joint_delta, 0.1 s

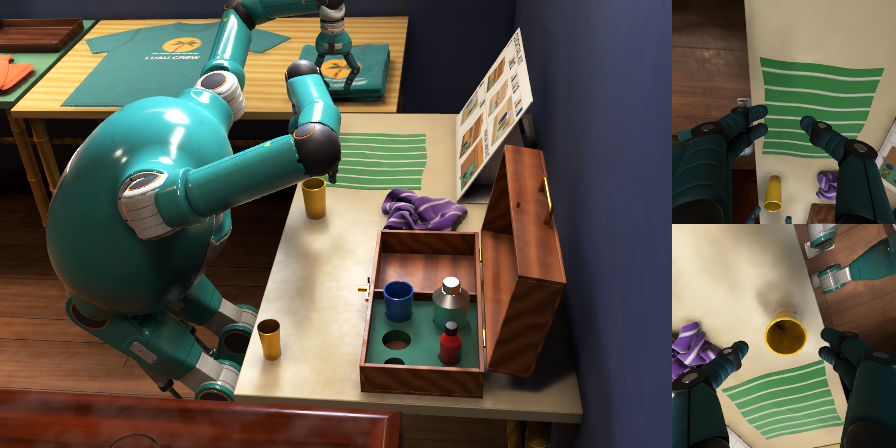R joints 139 29 -73 107 -71 90 129, 334 95 914, 2 0 -100, -94 34 -2, 79, tips 0 -49 145, 12 48 146, -12 47 146. L joints 126 123 -71 120 -65 105 30, 345 430 972, 0 0 -100, 100 1 0, 35, tips 0 27 145, 12 -26 146, -12 -26 146. Torso joints 327. Base. Camera 640 -1384 1825, -14 81 -57, 99 13 -6

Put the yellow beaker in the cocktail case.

R486494487510481486508501t500500500i500500500m500500500 L500500500500500500500501t500500500i500500500m500500500
